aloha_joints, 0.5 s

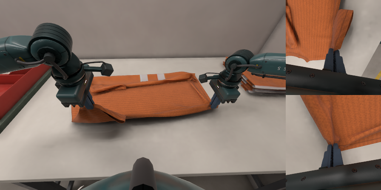R joints 108 54 -121 98 -84 71 -52, 481 -301 841, 4 -1 -100, 100 5 4, 3. L joints 94 50 -82 126 -91 95 -15, 389 171 943, 18 0 -98, -98 1 -18, 3. Torso joints 309. Base. Head 0 43. Camera 112 0 1242, 73 0 -68, 0 -100 0
[1.647, 0.874, -1.423, 2.197, -1.590, 1.667, -0.259, 0.03, 1.887, 0.942, -2.109, 1.718, -1.461, 1.245, -0.908, 0.03, 0.309, 0.000, 0.000, 0.000, 0.001, 0.750]

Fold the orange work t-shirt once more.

[1.635, 0.807, -1.427, 1.971, -1.615, 1.663, -0.419, 0.01, 1.870, 0.902, -2.096, 1.645, -1.423, 1.266, -0.949, 0.00, 0.310, 0.000, 0.000, 0.000, 0.001, 0.748]
